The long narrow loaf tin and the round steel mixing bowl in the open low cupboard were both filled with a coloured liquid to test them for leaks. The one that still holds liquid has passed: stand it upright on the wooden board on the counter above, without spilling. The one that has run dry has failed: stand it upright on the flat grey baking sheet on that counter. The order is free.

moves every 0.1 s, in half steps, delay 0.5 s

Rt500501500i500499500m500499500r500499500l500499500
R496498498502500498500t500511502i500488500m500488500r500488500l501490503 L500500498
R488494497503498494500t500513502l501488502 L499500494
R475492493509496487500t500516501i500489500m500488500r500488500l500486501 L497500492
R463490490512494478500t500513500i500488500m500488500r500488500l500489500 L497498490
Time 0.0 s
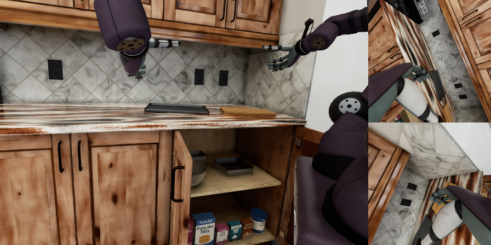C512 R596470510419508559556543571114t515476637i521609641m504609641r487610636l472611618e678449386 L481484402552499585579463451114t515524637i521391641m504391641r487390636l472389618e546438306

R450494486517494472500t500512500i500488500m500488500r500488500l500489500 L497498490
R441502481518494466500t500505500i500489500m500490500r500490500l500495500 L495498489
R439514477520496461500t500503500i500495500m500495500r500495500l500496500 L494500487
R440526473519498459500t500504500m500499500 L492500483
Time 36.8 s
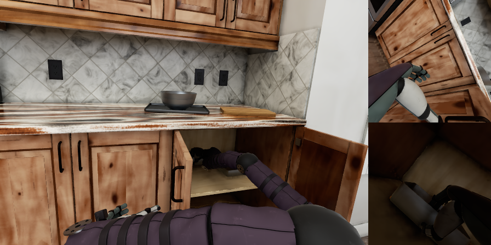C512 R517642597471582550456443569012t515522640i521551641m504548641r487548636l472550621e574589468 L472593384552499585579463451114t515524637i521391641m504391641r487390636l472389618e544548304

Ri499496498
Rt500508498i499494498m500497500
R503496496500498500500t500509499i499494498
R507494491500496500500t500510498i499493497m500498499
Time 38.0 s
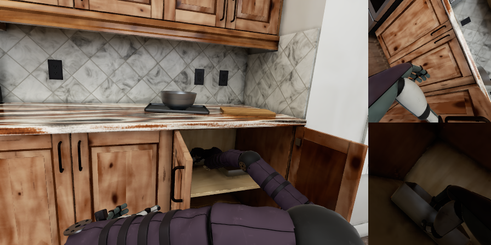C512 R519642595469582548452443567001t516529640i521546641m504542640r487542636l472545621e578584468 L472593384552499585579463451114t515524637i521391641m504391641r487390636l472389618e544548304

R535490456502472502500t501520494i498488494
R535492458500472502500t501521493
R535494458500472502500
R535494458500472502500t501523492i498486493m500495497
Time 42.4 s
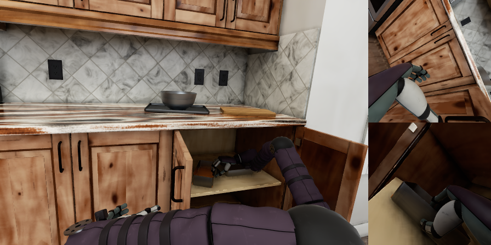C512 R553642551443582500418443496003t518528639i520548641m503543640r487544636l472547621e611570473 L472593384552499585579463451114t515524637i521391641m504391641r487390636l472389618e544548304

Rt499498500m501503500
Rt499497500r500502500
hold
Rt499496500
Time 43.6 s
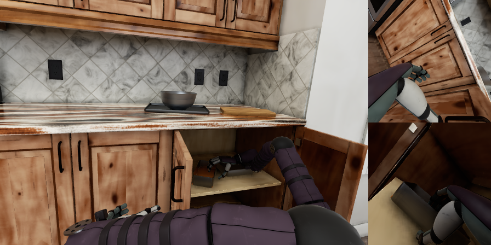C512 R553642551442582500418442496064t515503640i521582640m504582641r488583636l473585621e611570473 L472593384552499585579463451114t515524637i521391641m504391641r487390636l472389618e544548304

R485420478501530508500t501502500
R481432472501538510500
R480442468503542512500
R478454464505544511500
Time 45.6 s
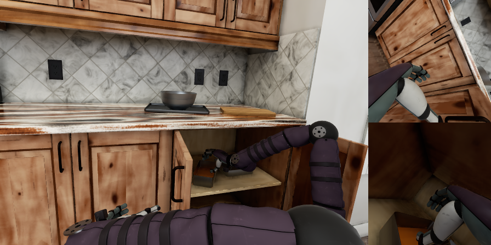C512 R538621533459573555453432556065t515502640i521582640m504582641r488583636l473585621e629545440 L472593384552499585579463451114t515524637i521391641m504391641r487390636l472389618e544548304

R482506480494536497500
R482506480494534499500e439506495
R484506484494532499500
R484508484494530499500
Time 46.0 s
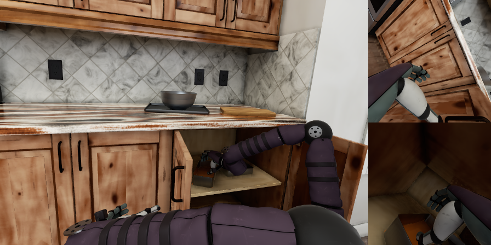C512 R535621529475576559467436569065t515502640i521582640m504582641r488583636l473585621e622545441 L472593384552499585579463451114t515524637i521391641m504391641r487390636l472389618e544548304

R486510484494530499500
R486514486496526498500
R489518489496520498500
R493516495
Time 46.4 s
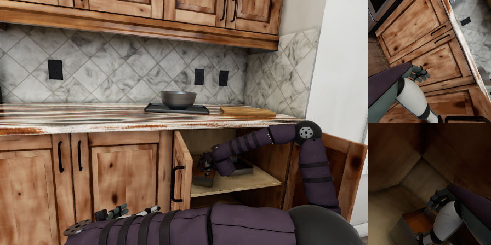C512 R532623526489579560482439577065t515502640i521582640m504582641r488583636l473585621e612546440 L472593384552499585579463451114t515524637i521391641m504391641r487390636l472389618e544548304

R500508498500506500500
hold
R502498500
hold
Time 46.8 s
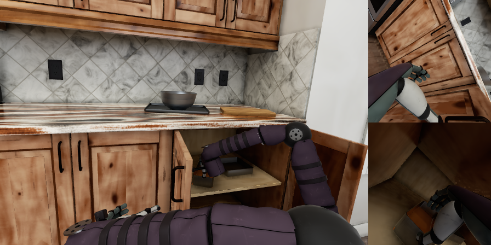C512 R530625523500581558495442581065t515502640i521582640m504582641r488583636l473585621e603548440 L472593384552499585579463451114t515524637i521391641m504391641r487390636l472389618e544548304

Rt500502500i500498500m500498500r500498500l500497500
R502504504t500505500i500495500m500495500r500495500l500495500
R505514507498500500500m500495500r500495500l500495500
R509530511498502502500t500504500i500495500m500495500r500495500l500495500 L502498500
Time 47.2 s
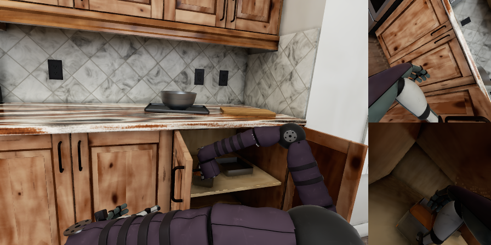C512 R530627523503581558498442581065t515502640i521582640m504582641r488583636l473585621e601548440 L472593384552499585579463451114t515524637i521391641m504391641r487390636l472389618e544548304

R512544515i500495500m500495500r500495500l500495500
R510552513t500502500i500495500m500495500r500495500l500495500
R507554509t500502500i501495500m500495500r500495500l500495500
R505548505t500503500i501495500m500495500r500495500l500495500
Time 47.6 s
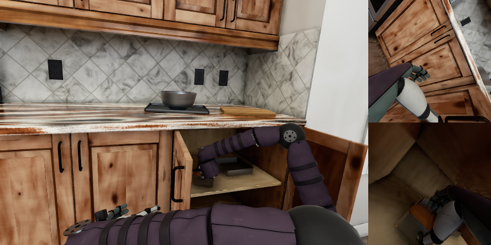C512 R530627523503581558498442581059t515505640i521579641m504578641r488579636l473581620e601548440 L472593384552499585579463451114t515524637i521391641m504391641r487390636l472389618e544548304

R502540502t500504500i500495500m500495500r500495500l500495500
R502524502t500504500i500495500m500495500r500495500l500495500
R502512500t500504500i500495500m500495500r500495500l500495500
Rt500505500i500495500m500495500r500495500l500495500
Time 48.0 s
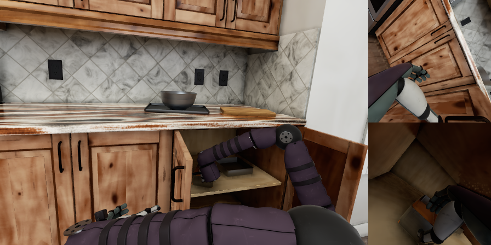C512 R531635525502582557499443582049t515508640i521572641m504572641r488573636l473575620e597550442 L472593384552499585579463451114t515524637i521391641m504391641r487390636l472389618e544548304

Rt500505500i500495500m500495500r500495500l500495500
Rt500505500i500495500m500495500r500495500l500495500
Rt500505500i500495500m500495500r500495500l500495500
Rt500505500i500495500m500495500r500495500l500495500
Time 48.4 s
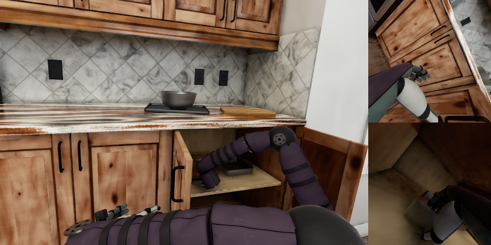C512 R531641526502582557499443582039t515512640i521567641m504566641r488567636l473569621e594552442 L472593384552499585579463451114t515524637i521391641m504391641r487390636l472389618e544548304

Rt500505500i500495500m500495500r500495500l500495500
Rt500505500i500495500m500495500r500495500l500495500
Rt500505500i500495500m500495500r500495500l500495500
Rt500501500i500495500m500495500r500495500l500495500
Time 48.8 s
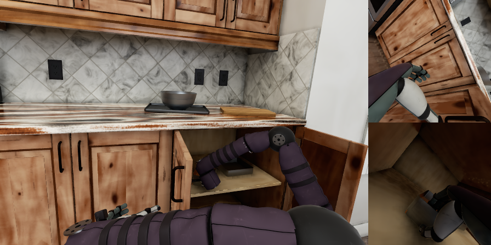C512 R532642526502582557499443582025t515519640i521559641m504559641r488560636l473561621e593552443 L472593384552499585579463451114t515524637i521391641m504391641r487390636l472389618e544548304

Ri500495500m500495500r500495500l500495500
Rt500504499i500499499m500500499r500494500l500495500
Rt500510498i499498498m500500499
Rt500509498
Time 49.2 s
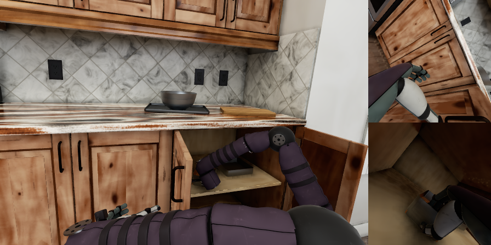C512 R531642526502582557499443582013t515524640i521553641m504552641r488553636l473555621e593552443 L472593384552499585579463451114t515524637i521391641m504391641r487390636l472389618e544548304

Rt500508499m500499500r500499500l500499500
Rt500507499i500496499m500499500
Rt500508498i500495498m500498499r500499500
Rt500509498i500493498r500498500l500498499
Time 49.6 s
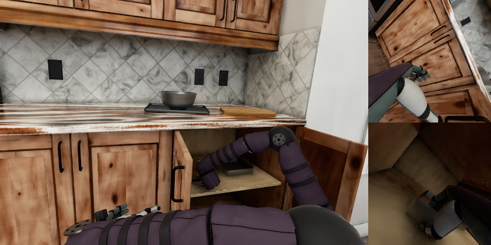C512 R531642526502582557499443582007t516526640i521548640m504548640r487546636l473548621e594552443 L472593384552499585579463451114t515524637i521391641m504391641r487390636l472389618e544548304

Rt500510497i499493497m500498499
R500496500t500511497i499492497m500498500
R500492500t500512497i499492497m500498500
R500486500t500513496i499491496m500498499
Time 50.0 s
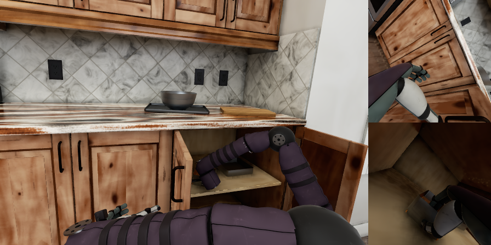C512 R531642526502582557499443582003t516530639i521549640m504547640r487544636l472548621e594552443 L472593384552499585579463451114t515524637i521391641m504391641r487390636l472389618e544548304

R500478500t500515496i499490496m500497499
R500472498500500500500t500516496
R502470498t500517495i498489495l501498499
R502472498t500519495
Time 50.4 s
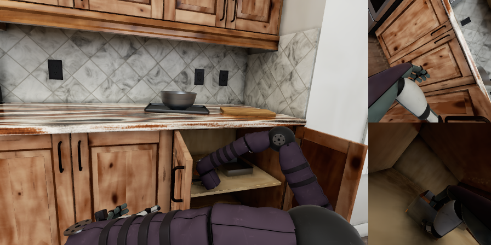C512 R532642526502582557499443582002t516530639i521548640m504546639r487543636l472547621e594552443 L472593384552499585579463451114t515524637i521391641m504391641r487390636l472389618e544548304

R502474498t500520494i498488495
R500480500504500500500t500521493i499487494m500497498
R500486500506500499500
Rt500523492
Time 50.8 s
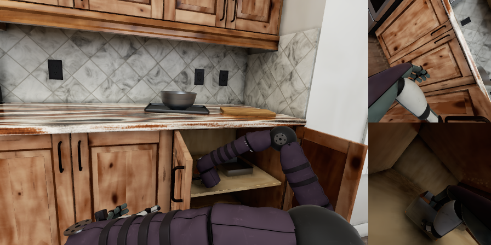C512 R531639526502583556499444583001t516530640i522548641m504544639r487543636l472548621e596551442 L472593384552499585579463451114t515524637i521391641m504391641r487390636l472389618e544548304

Rt500524492i497487494m501497498r501497498
R502496498506500499500
Rt500526491i498486493m501496498
Rt500527490i499485492
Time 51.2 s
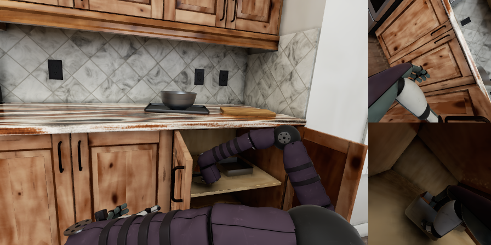C512 R532636526502583556499444583001t516529640i522547641m504544639r487543636l473548621e598550442 L472593384552499585579463451114t515524637i521391641m504391641r487390636l472389618e544548304

hold
R501494492506500497500t500529489i497485492m500496497
R504492483508500497500
R506488465t500531488i496484492m500495497l501496498
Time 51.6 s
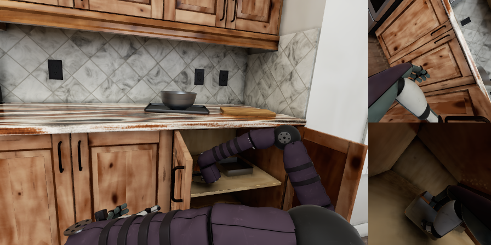C512 R532636526502583556499444583001t516529640i520548640m504544639r488542636l473548621e598550442 L472593384552499585579463451114t515524637i521391641m504391641r487390636l472389618e544548304

R510484446508500499500
R513480426508500499500t500532487i496483491
R517476409508498499500
R522474395508496499500
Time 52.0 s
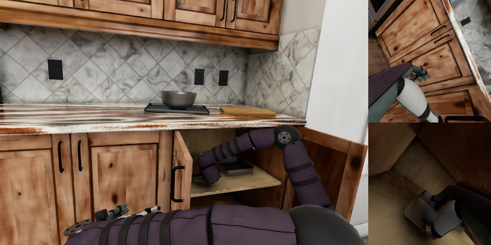C512 R532636525502582557499443582001t517529640i523546640m505544639r488543636l473549621e598550442 L472593384552499585579463451114t515524637i521391641m504391641r487390636l472389618e544548304

R524474384508494499500
R524472380508492497500
R526472378508488497500
R526472378506484497500
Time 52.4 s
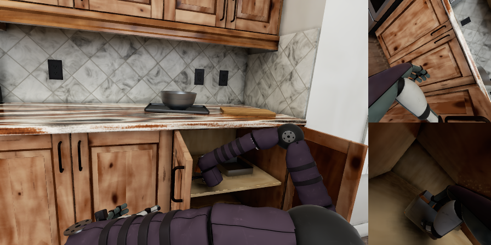C512 R533633516502581559499441581000t517530640i525546640m504544639r488543636l473549621e602547438 L472593384552499585579463451114t515524637i521391641m504391641r487390636l472389618e544548304

R528472380506482499500t501535487i492485493m500493497r501496498l499498499
R528472380504478500500
R528472380504474500500
R530472380504468498500
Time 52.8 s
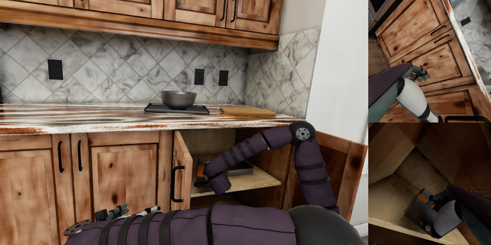C512 R537629497500579561495439579000t517529639i527545640m504543639r488543636l473550621e611544434 L472593384552499585579463451114t515524637i521391641m504391641r487390636l472389618e544548304

R532474381504462498500t501534486i495481490m501491495l500498499
R534478381502462498500
R536482381502464500500
R536486379502472500500
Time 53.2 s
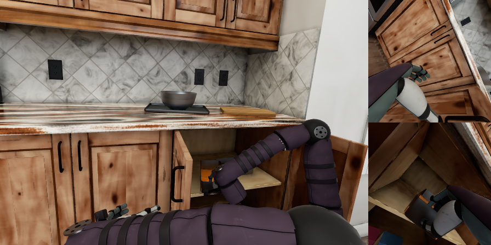C512 R541625476493579561486438577000t518531639i523547641m504543640r488542636l472549621e622542432 L472593384552499585579463451114t515524637i521391641m504391641r487390636l472389618e544548304

R536488379504480500500
R534492383
R533494387502498500500
R530496400502508500500
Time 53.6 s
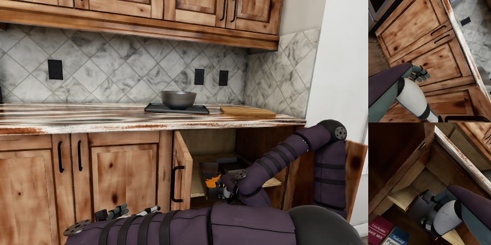C512 R545621458483578560471438573000t518532640i523547641m504543640r488542636l472548620e633542433 L472593384552499585579463451114t515524637i521391641m504391641r487390636l472389618e544548304

R526496414502516500500
R519498437504520500500
R513498458504522500500
R507498477504520500500
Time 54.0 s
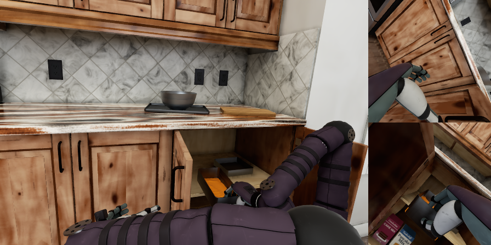C512 R551620435474578557461438568000t518532640i522547641m504543640r488542636l472548620e636542431 L472593384552499585579463451114t515524637i521391641m504391641r487390636l472389618e544548304

R505498489502516500500
R502498498502510500500
hold
R502496500502502502500
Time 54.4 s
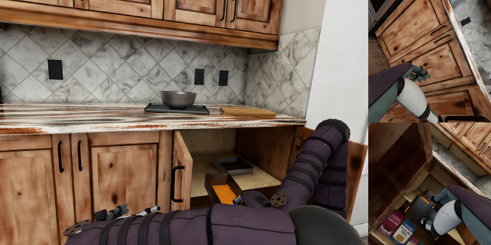C512 R555619422478578558466438571000t518532640i522547641m504543640r488542636l472548620e628540426 L472593384552499585579463451114t515524637i521391641m504391641r487390636l472389618e544548304

R502496500
hold
hold
hold
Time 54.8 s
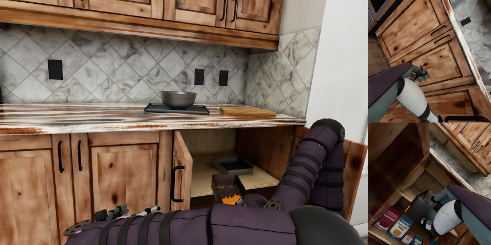C512 R557620420485578560473438574000t518532640i522547641m504543640r488542636l472548620e621539422 L472593384552499585579463451114t515524637i521391641m504391641r487390636l472389618e544548304

hold
hold
hold
R502494500 L502496500
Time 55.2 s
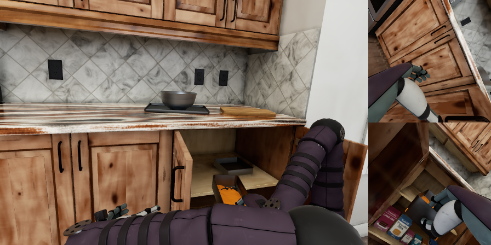C512 R557620420485579560474438574000t518532640i522547641m504543640r488542636l472548620e621539422 L472593384552499585579463451114t515524637i521391641m504391641r487390636l472389618e544548304

R502488500e502490498 L502490500e500492500
R502480500e502482498 L502480500e500482500
R502470498e500470498 L502470500e498472500
R502462498e498462498 L502464500e498464500
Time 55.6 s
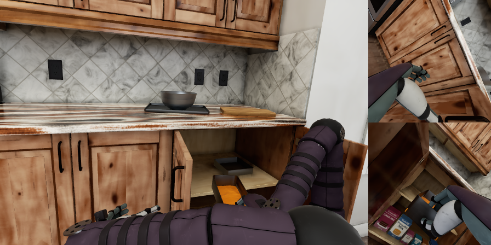C512 R557620420485579560474439575000t518532640i522547641m504543640r488542636l472548620e621539422 L472593384552499585579463451114t515524637i521391641m504391641r487390636l472389618e544548304

R502454500e498456500 L502456500e498456500
R502446500e502452502 L502448500e500452500
R502438500e506452503 L502440502e504450500
R502440498e504452502 L502442502e502450500
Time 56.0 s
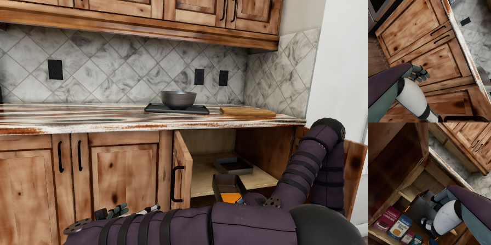C512 R557618420485579560474438574000t518532640i522547641m504543640r488542636l472548620e622537422 L472591384552499585579463451114t515524637i521391641m504391641r487390636l472389618e544546304

R500444500e502452502 L502444502e502450500
R500452500e498452498 L502452500e498452500
R500452500e498452500 L502452500e498452500
R502452500e498452498 L502454500e498454500
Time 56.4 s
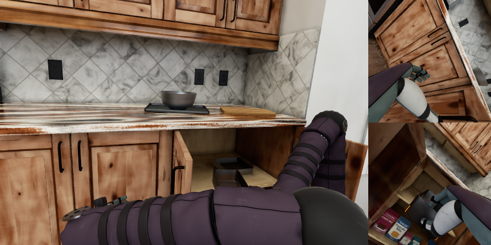C512 R557611420485579560474439575000t518532640i522547641m504543640r488542636l472548620e622531422 L472585384552499585579463451114t515524637i521391641m504391641r487390636l472389618e544540304

R502452500e498452500 L502454500e498454500
R502452500e498452498 L502454500e498454500
R502452500e496452498 L502454500e498454500
R502452500e496452498 L502454500e498452500
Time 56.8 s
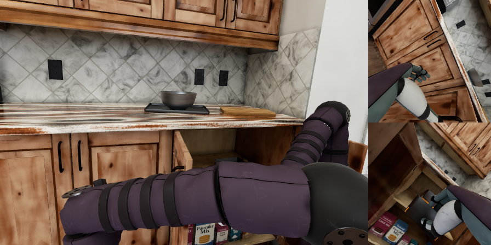C512 R557601420485579560474439575000t518532640i522547641m504543640r488542636l472548620e623521423 L472574384552499585579463451114t515524637i521391641m504391641r487390636l472389618e544530304

R502450500e496452498 L502452500e498452500
R502450498e498450498 L502452500e498452500
R502448498e498450500 L502450502e498452500
R502448498e500450500 L502450502e498452500
